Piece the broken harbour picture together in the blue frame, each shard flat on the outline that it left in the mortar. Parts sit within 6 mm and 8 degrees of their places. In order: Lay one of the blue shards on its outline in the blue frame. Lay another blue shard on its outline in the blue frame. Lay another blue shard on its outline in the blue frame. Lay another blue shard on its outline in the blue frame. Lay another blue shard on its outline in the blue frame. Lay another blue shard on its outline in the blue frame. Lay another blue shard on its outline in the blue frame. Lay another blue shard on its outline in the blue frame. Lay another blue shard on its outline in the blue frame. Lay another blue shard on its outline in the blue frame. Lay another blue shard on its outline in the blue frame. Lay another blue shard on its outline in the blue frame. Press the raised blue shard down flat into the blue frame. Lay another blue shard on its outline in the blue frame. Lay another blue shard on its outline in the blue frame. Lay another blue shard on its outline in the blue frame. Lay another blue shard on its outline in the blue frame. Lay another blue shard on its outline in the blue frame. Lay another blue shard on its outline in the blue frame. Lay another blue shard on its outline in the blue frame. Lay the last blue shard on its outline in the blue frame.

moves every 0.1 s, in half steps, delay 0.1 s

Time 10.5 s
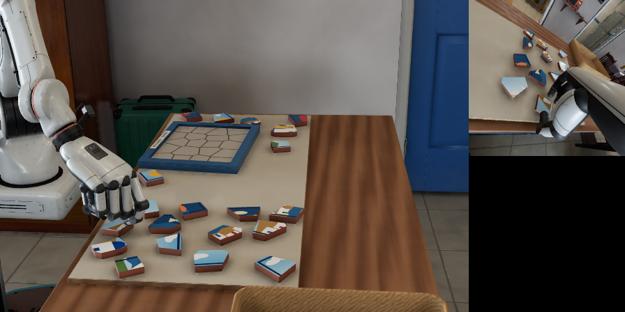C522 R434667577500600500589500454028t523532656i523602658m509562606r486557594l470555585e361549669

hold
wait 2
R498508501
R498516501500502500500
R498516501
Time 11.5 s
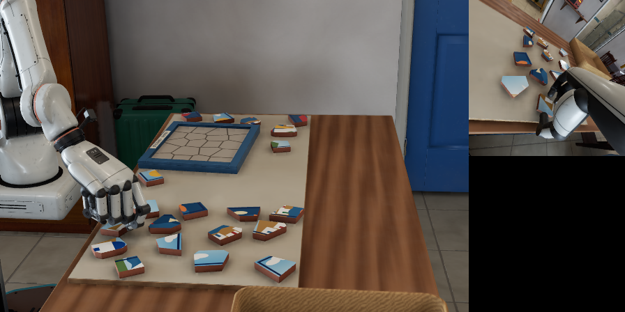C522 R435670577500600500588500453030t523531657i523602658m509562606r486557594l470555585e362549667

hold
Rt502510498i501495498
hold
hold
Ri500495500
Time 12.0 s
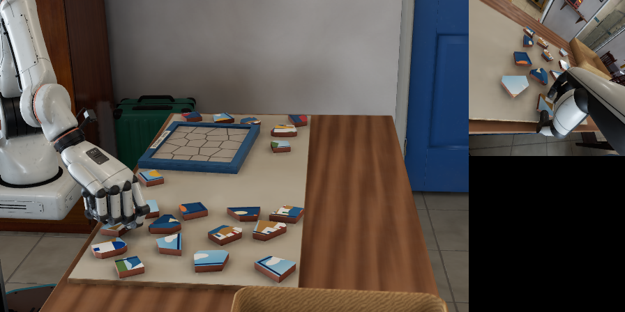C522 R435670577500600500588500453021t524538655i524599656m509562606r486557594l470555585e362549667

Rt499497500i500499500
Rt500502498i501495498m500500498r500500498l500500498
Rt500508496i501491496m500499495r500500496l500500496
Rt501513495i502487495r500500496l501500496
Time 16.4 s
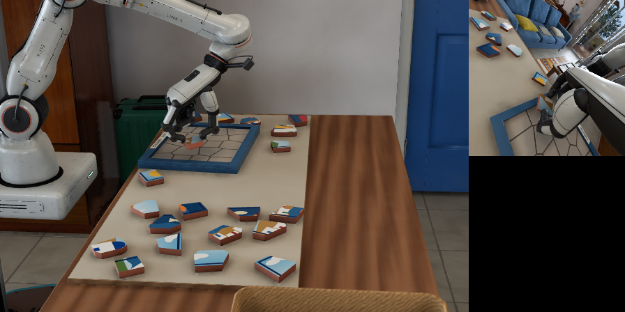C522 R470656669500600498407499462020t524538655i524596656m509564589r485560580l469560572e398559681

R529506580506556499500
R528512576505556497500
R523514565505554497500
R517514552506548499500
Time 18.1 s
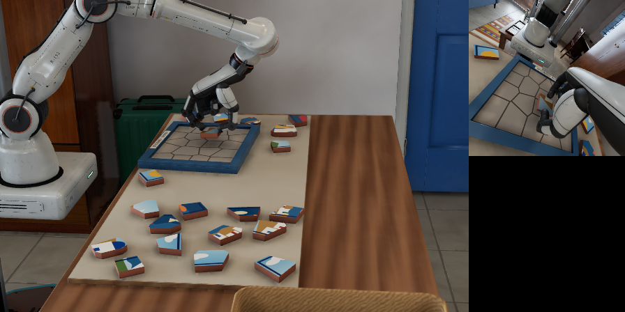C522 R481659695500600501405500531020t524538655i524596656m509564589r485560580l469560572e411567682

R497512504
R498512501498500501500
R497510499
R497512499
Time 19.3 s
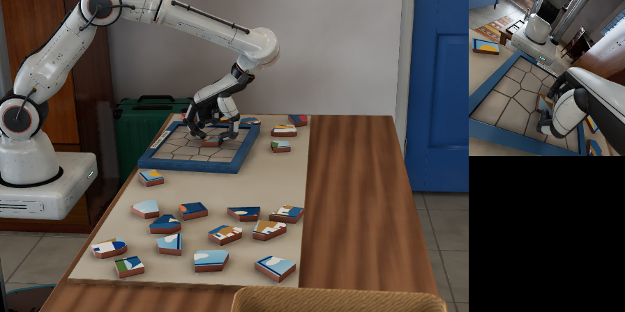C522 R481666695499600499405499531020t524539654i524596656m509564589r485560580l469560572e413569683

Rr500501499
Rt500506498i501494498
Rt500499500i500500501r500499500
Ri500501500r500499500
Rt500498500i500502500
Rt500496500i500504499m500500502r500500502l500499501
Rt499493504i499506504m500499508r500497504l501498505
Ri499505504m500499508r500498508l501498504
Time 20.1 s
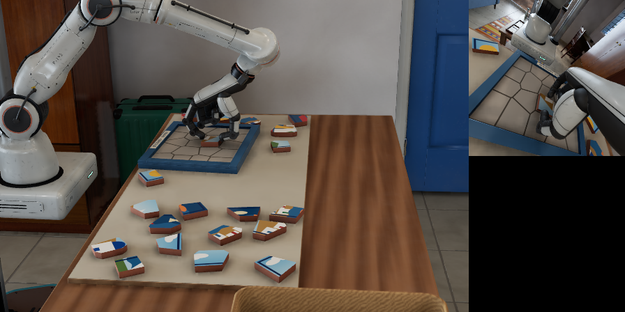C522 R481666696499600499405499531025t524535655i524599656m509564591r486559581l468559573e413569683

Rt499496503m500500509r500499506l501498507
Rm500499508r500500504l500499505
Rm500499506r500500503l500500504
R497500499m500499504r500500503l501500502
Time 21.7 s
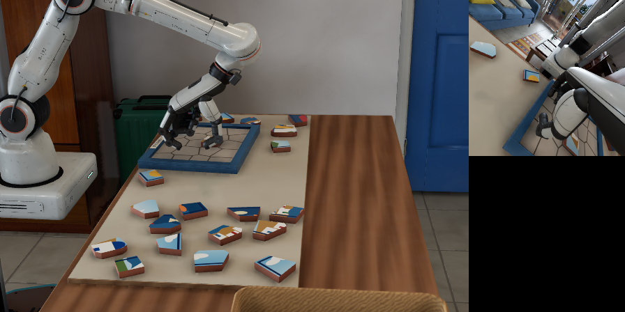C522 R469659659501600500400501499031t523530658i523603660m509562605r486557594l470556585e401561675

R456502376497472502500
R455502378497474502500
R455502378497472502500
R455504378498472501500
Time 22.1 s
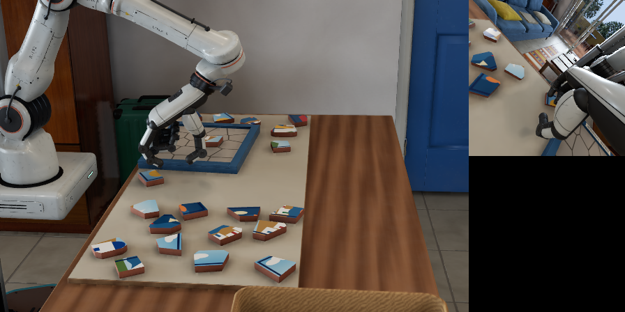C522 R460659632501600501402501478031t523530658i523603660m509562605r486557594l470556585e394557670

R456510380498472501500
R458518388496472500500
R463524400496472500500
R472524424496478500500
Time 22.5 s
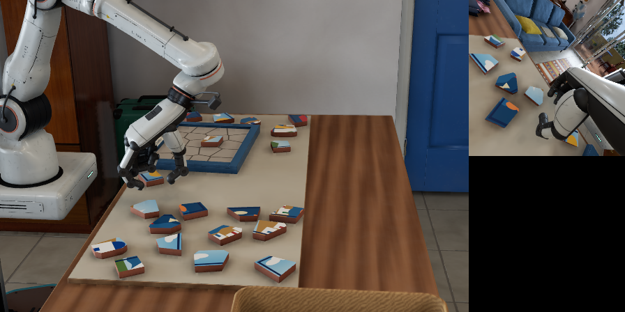C522 R452661608501600501409502458031t523530658i523603660m509562605r486557594l470556585e389556665

R481522449497484502500
R490514474496490500500
R494508490
hold
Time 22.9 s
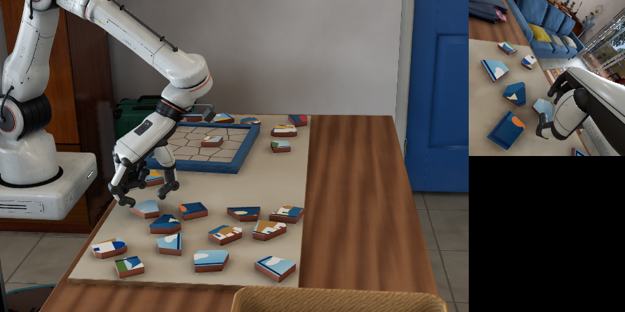C522 R449665598501600501414501449031t523530658i523603660m509562605r486557594l470556585e387556662

hold
R498500501500500500500
hold
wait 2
R499508503
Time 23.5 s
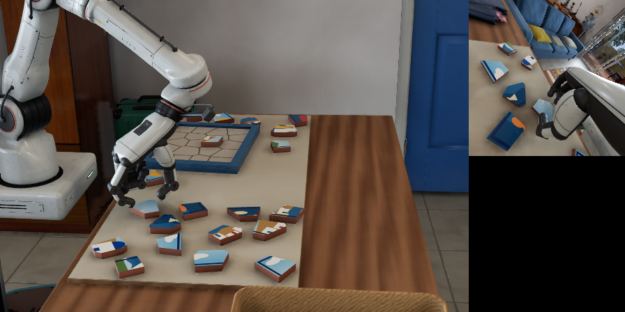C522 R448665598501600500414501449031t523530658i523603660m509562605r486557594l470556585e387556662

R500516504
R499520503
R497518502
R497512502
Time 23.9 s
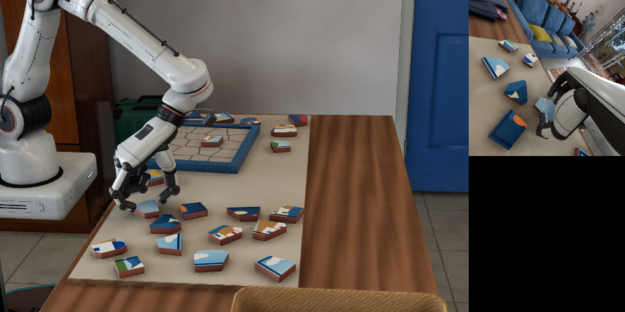C522 R449668598500600500414500449031t523530658i523603660m509562605r486557594l470556585e388556662

R498510501
hold
R497502499501500502500
hold
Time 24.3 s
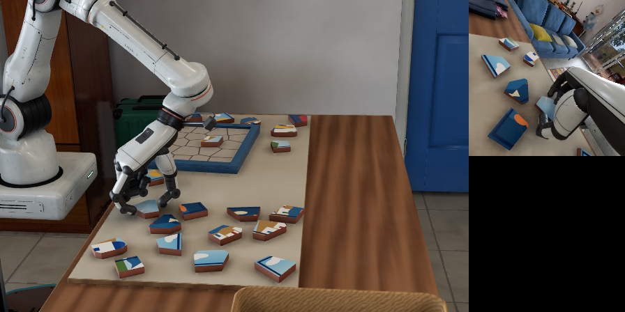C522 R449670598500600500414500449031t523530658i523603660m509562605r486557594l470556585e389557662

hold
Rt500503496i500497496
Rt501505496i501495496
hold
Ri500496499
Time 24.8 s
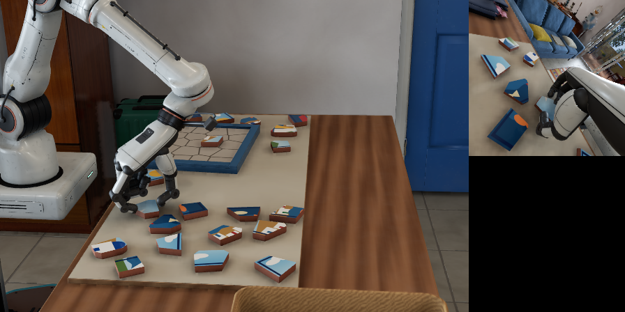C522 R449670598500600500414500449025t524534655i523600656m509562605r486557594l470556585e390557661

Rt500501500i500495500
Rt500501500
R497502502t500504499i500498499
Rt501510497i501494497m500500496r500500497l500500497
Rt501515496i502489495m500499495r500500496l501500496
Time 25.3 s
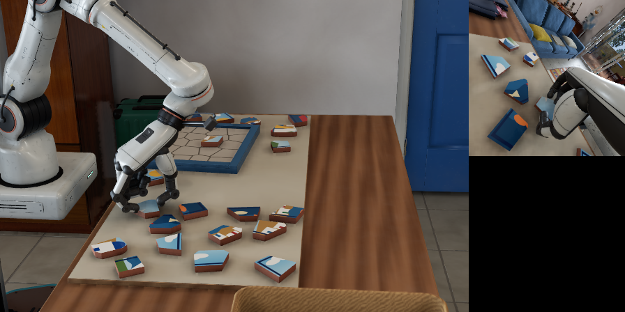C522 R449670598500600500414500449024t524534655i524597657m509562605r486557594l470556585e390557661

Rt501515496i502487495r500500496
Rm500500495r500500496l501501496
Rt501515495m500500495r500500496
Rm500500496r500501496l501501497
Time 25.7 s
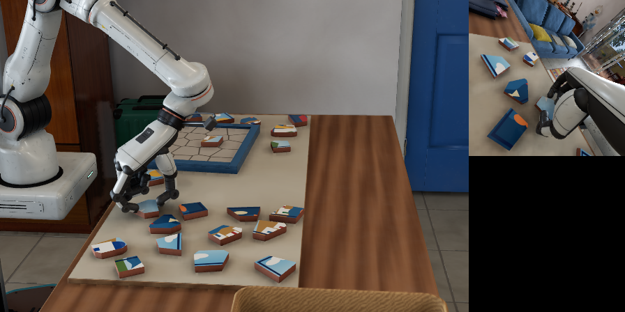C522 R449670598500600501414500449023t524535655i524598657m509561599r486557589l470556580e389557662

Rm500500496r500501496l500501497
Rm500500496r500501496l500501497
Rm500500496r499501496l500501497
R497498499m500501497r499501497l500501497
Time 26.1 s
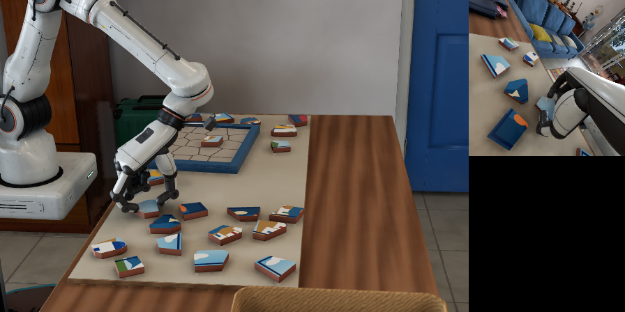C522 R449670598500600501414500449023t524535655i524598657m509561593r486558584l470558576e389557662

R497492499
R498480501m500502498r500502498l500501498
R498468505
R504462520499508498500
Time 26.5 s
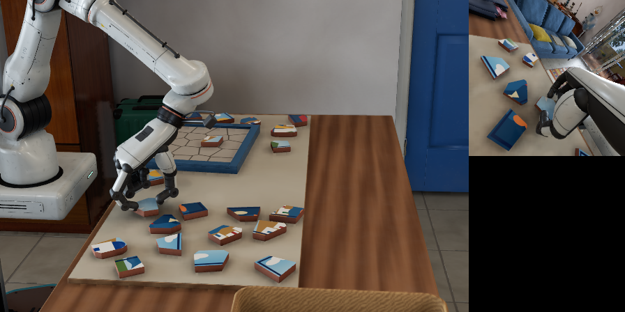C522 R449668598500600501414500449023t524535655i524598657m509562590r486559580l469559573e389556662

R514464542500516500500
R527468577500522500500
R535474604500528500500
R540482617500530500500
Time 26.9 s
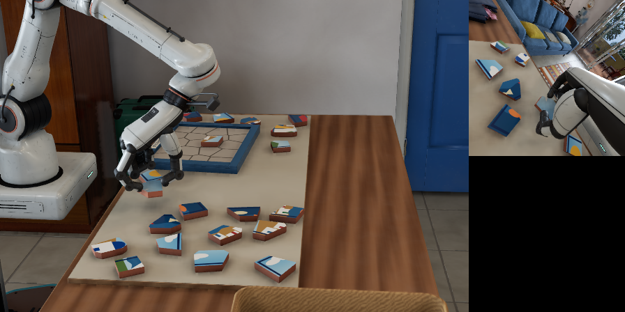C522 R452660608500600500409500458024t524535655i524598657m509563589r486560580l469559572e388556665

R541492619501530502500
R540498617503530501500
R541502619503530498500
R541502619503530498500
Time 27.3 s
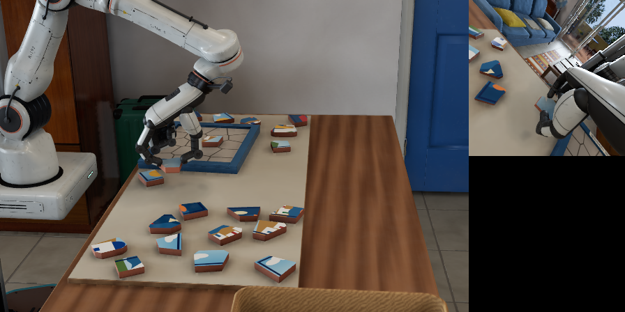C522 R461656633500600498402499480024t524535655i524598657m509563589r486560580l469559572e394558669

R539504620503530498500
R540506617503530498500
R539508616503530498500
R535512604503530498500
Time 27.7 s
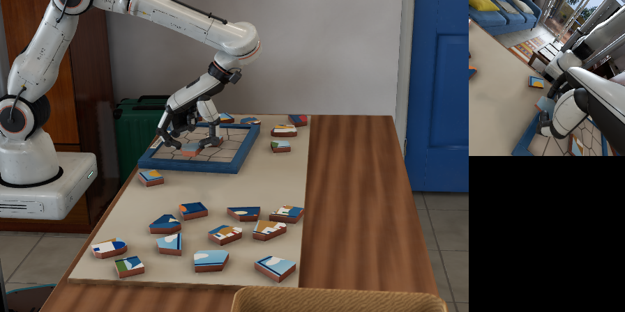C522 R470657659500600498400500502024t524535655i524598657m509563589r486560580l469559572e402561674

R528516587503528498500
R519516563503522498500
R511512540503514498500
R503506519
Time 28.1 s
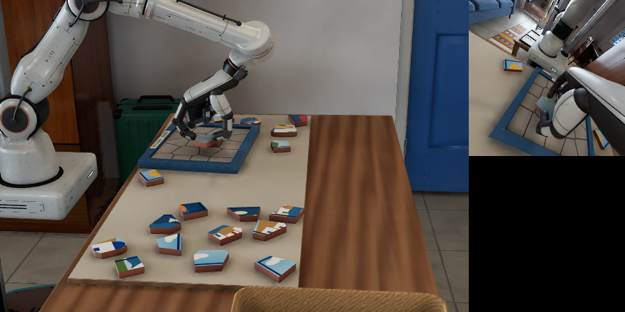C522 R477659678499600498403499522024t524535655i524598657m509563589r486560580l469559572e408565678

R498504505503502498500
hold
hold
hold
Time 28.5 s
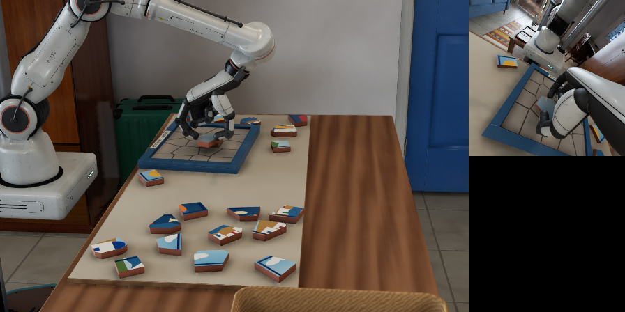C522 R478660681500600499403500525024t524535655i524598657m509563589r486560580l469559572e409566678

hold
hold
R497502499502500499500
R497508499503498498500
R499512498503498498500
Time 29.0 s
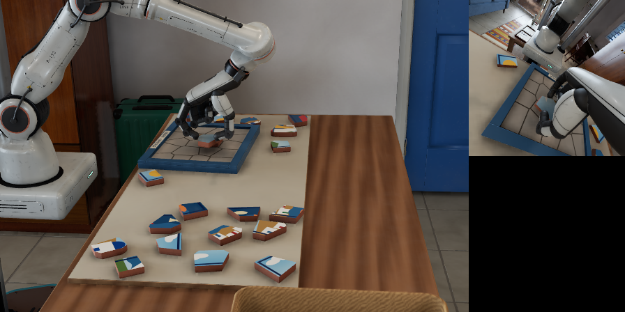C522 R478660681500600501403500525024t524535655i524598657m509563589r486560580l469559572e409565678

R497512499
R497510499502500499500
R496510500
R496510500
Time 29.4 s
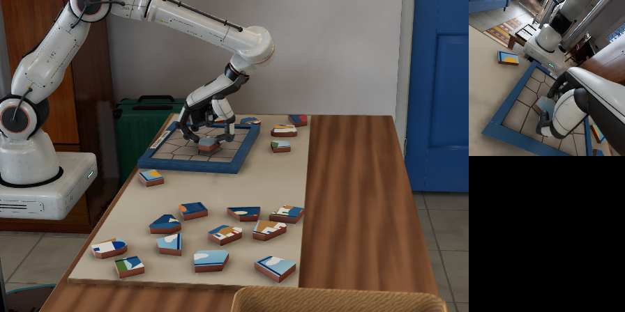C522 R478663681501600502403500525024t524535655i524598657m509563589r486560580l469559572e409566678

R497512502
R498512501
R498510501
hold
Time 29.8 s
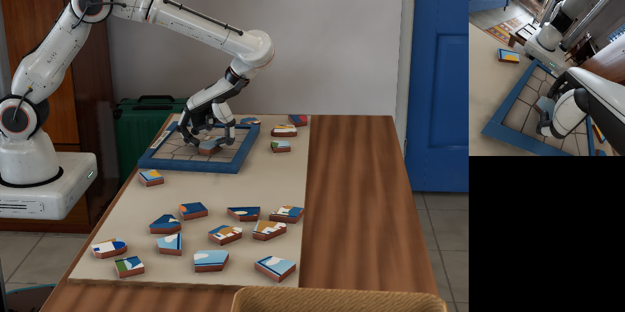C522 R478665681501600502403500525024t524535655i524598657m509563589r486560580l469559572e410566678

R496502500
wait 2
Rt500513496i502488495m500501500r499501499
Rt500505498i501495498r500501500
Rt500499500i500501500m500499500r500499500
Rm500499500r500499500
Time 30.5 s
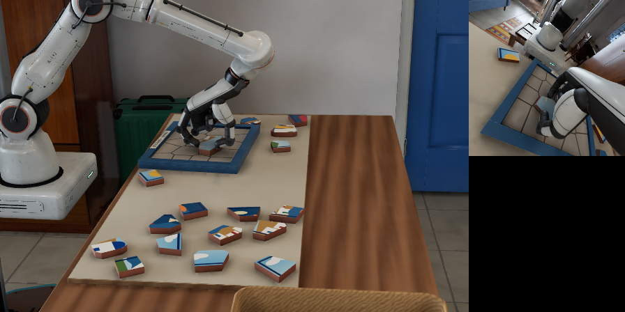C522 R478666681501600502403500525024t524535655i524598657m509564589r486561579l469559572e410566678

Rt500498500i500502500
Rt499496502i499504502m500499503r500499502l500499502
Rt499495503i499505503m500499508r500499506l500498505
Rm500499508r500499505l501496506
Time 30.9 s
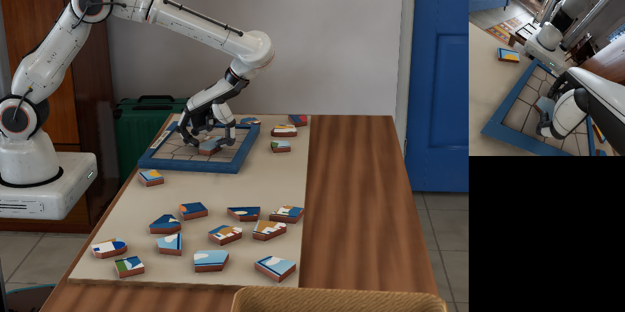C522 R478666681501600502403500525027t524533655i523600657m509563590r486559580l469559572e410566678

Rm500500509r500499509l501498507
R496500497m500500508
R496496497m500500506r500499506l500501504
R497490499l501500502
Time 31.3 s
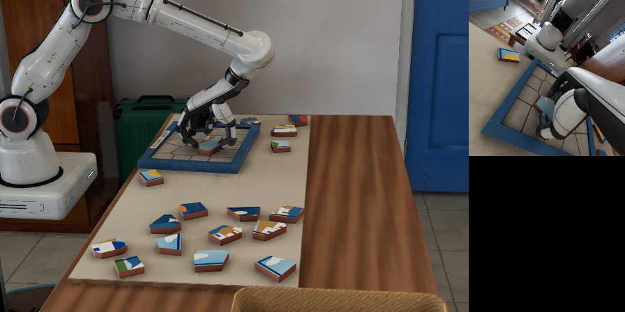C522 R478666681501600502403500525032t523530658i523603660m509562602r486558590l469556581e410566678

R497484499m500500502r500500502l501500502
R497482483500492500500l501500502
R497482463500480500500r500500501l500499502
R499484428500468500500
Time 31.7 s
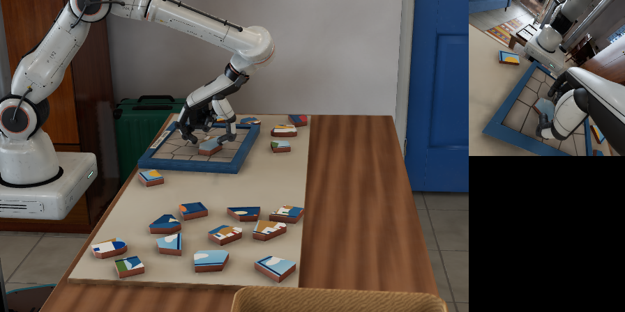C522 R478662679501600502402500522032t523530658i523603660m509562605r486557593l470556583e409566677

R502488396498460501500
R504492379498458501500
R503496377498458501500
R502498375496456500500
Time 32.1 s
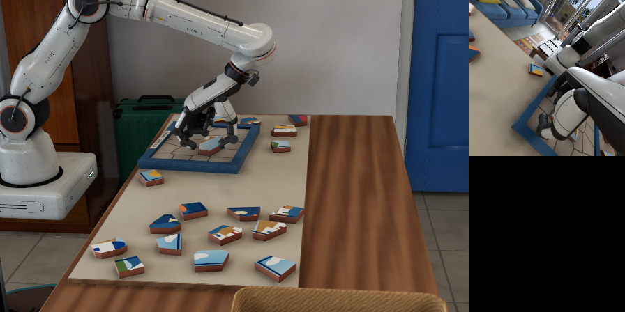C522 R479659659500600503400501494032t523530658i523603660m509562606r486557594l469555585e409566674

R500502376496456500500
R501502378496456500500
R502502375496456500500
R503502377495456498500
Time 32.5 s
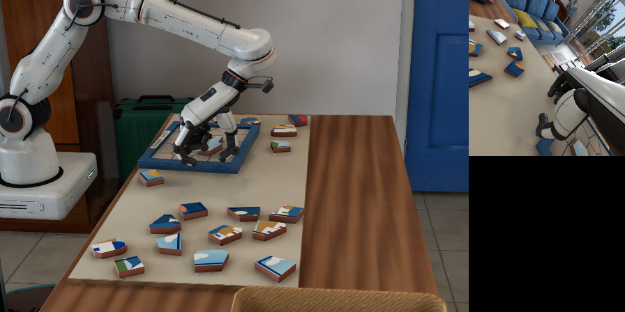C522 R481659632499600503408501462032t523530658i523603660m509562606r486557594l469555585e408566668

R503502377496456497500
R503500377496456497500
R501500378496456497500
R501500378496456497500
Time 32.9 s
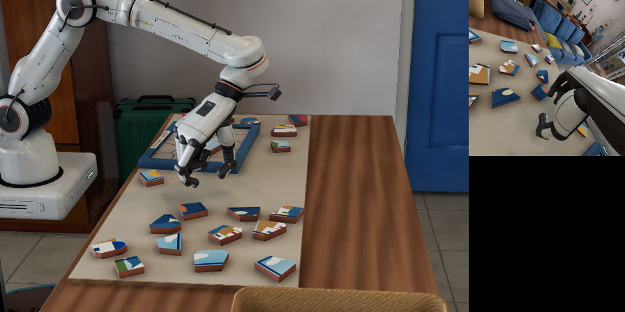C522 R482659606499600503425501434032t523530658i523603660m509562606r486557594l469555585e406566662

R503500377496456497500
R505502376496456497500
R504502379495456496500
R502506380495456496500
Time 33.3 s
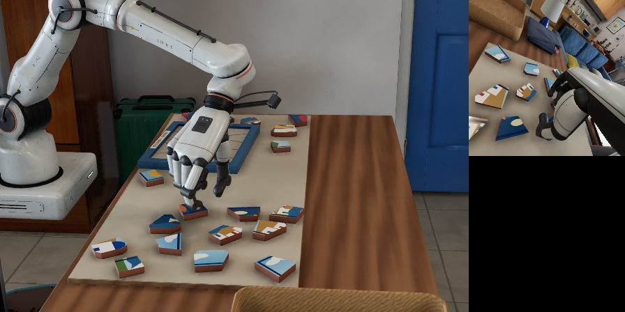C522 R484659579498600503451501413032t523530658i523603660m509562606r486557594l469555585e404566654

R501510378495456496500
R502518389495456496500
R502524405495456496500
R501524431497466495500
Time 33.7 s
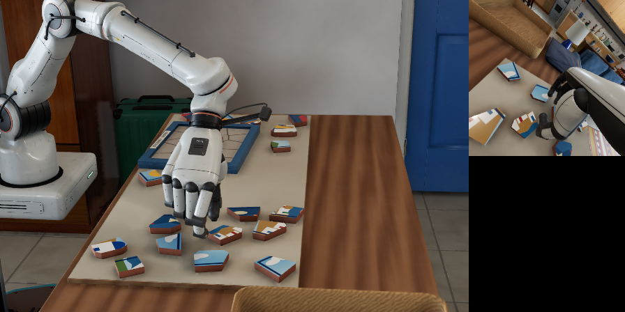C522 R485661553498600502483501402032t523530658i523603660m509562606r486557594l469555585e402569645

R500522454498478497500
R499512478496488497500
R499506494
hold
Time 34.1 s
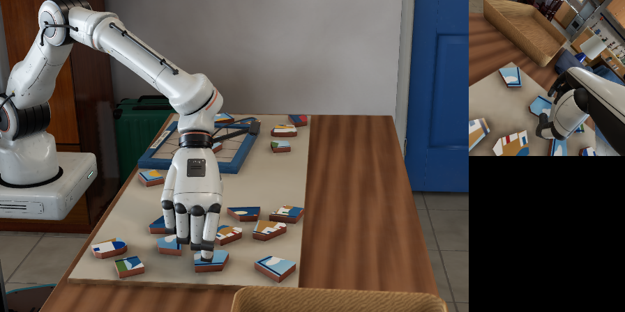C522 R485665541499600501502501400032t523530658i523603660m509562606r486557594l469555585e401571639

hold
hold
hold
hold
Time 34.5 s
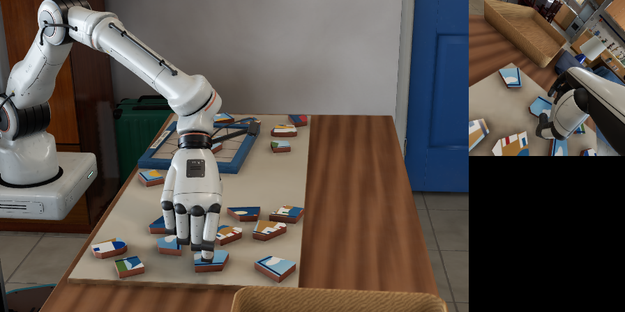C522 R486665541500600500502500400032t523530658i523603660m509562606r486557594l469555585e401571640

R498500505
hold
hold
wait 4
R501506502
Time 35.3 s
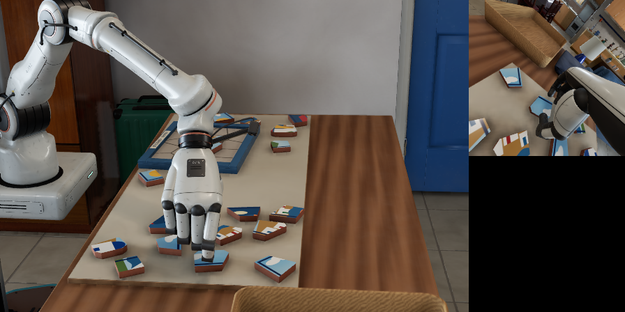C522 R486665542500600500502500400032t523530658i523603660m509562606r486557594l469555585e401571640

R502512503
R502516503501498497500
R499516503
R496514500500500500500
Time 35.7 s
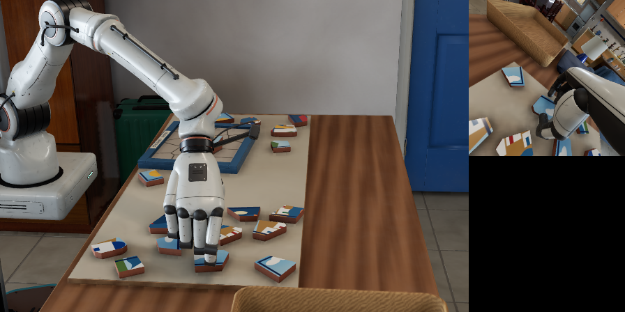C522 R487668542501600501502501400032t523530658i523603660m509562606r486557594l469555585e401572640

R497510502
hold
hold
hold
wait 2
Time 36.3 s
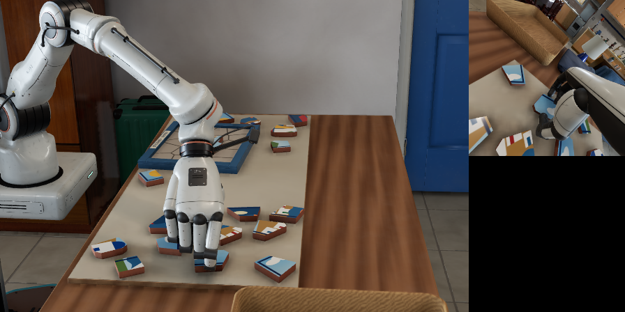C522 R486669542500600501502501400032t523530658i523603660m509562606r486557594l469555585e402572639

hold
R496498500
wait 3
Rt501506497i501495497
hold
Ri501495497
Rt499501501i500498500m500500499
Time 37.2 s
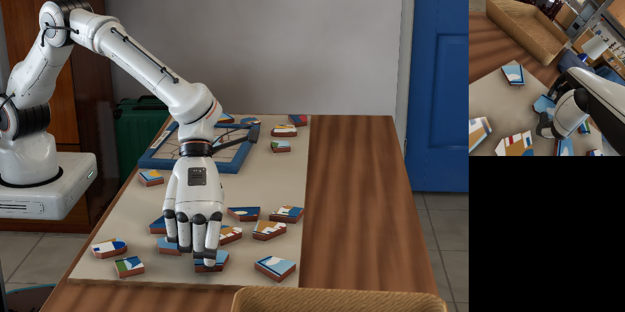C522 R486669542500600501502501400028t524532656i523602658m509562606r486557594l469555585e402572639

Rt499507499i501492498m500500496r500501497l501501497
Rt500513497i502488496m500499495r500500496l501501496
Rt501514496i502486495m500500495r500500496
Rt501515496m500500495r500500496l501501496
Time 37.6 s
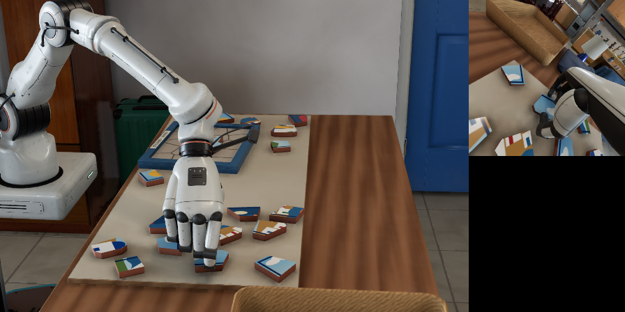C522 R486669542500600501502501400028t523532657i523601658m509561601r486557590l470556581e402572639

Rm500500495r500500496
Rm500500496r500500496l501501497
Rm500500496r499501496l500501497
Rm500500496r499501496l500501497
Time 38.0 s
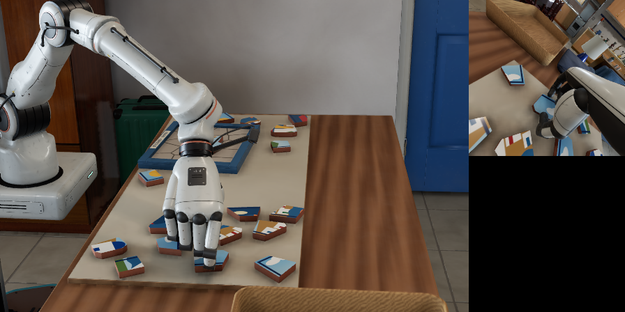C522 R486669542500600501502501400028t523532657i523601658m509561595r486557586l470557577e402572639

R499496503m500500496r500501496l500501497
R497486504m500501497r500501497l500501497
R497472502
R498464513499496498500m500502498r499502498l500501498
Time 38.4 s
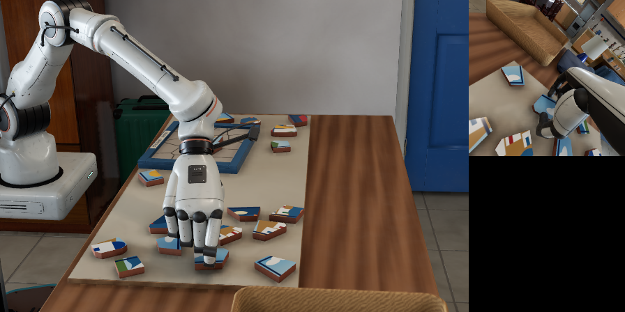C522 R486667542500600501502501400029t523532657i523601658m509562591r486558581l469559573e401572639

R500462532500490500500
R501466564500482500500
R503472597500476500500
R503478617500472500500
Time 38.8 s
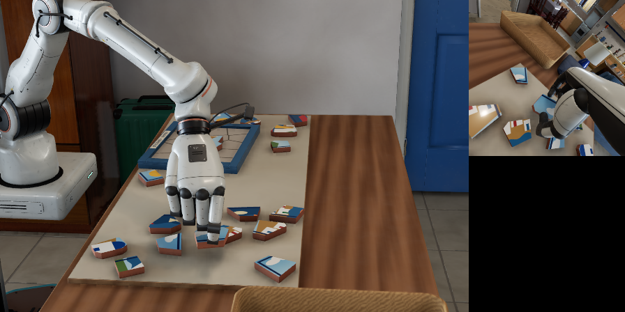C522 R487660552501600500512500401029t523532658i523601658m509564589r486560580l469560572e397566645

R505484621500472500500
R505492621501472502500
R505498621503472501500
R505500621503472501500
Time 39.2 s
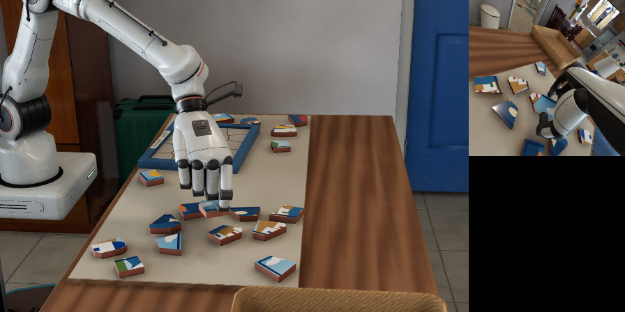C522 R488657578500600499533499406029t523532658i523601658m509564589r486560580l469560572e387557658

R505502621503472501500
R506502622503472501500
R505500621503472501500
R505500621504472500500
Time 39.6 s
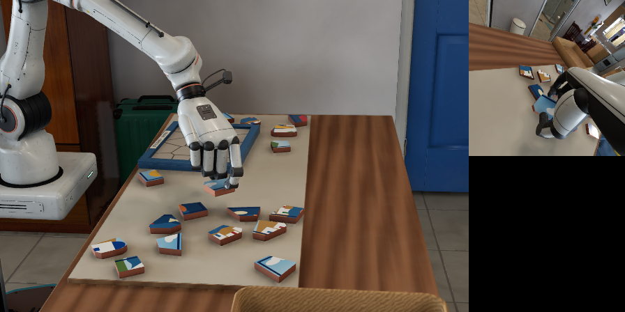C522 R489657604500600498552499415029t523532658i523601658m509564589r486560580l469560572e378552668

R505502621504472500500
R506502622503472501500
R508500621503470501500
R507500620503470501500
